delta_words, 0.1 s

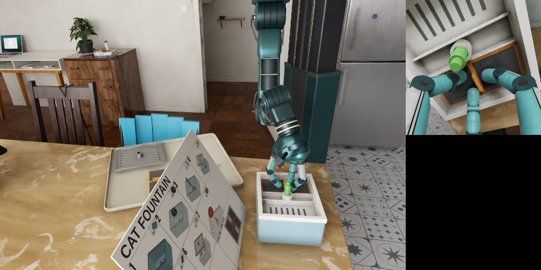R 214 502 652, 0 100 -1, -45 1 89, 24, tips 0 -20 153, 20 11 153, -16 9 152. Base. Camera 592, -3 46 89, 100 6 0

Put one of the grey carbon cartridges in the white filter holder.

R right 0 close 1t500500500i497498500m499500501 B500500500
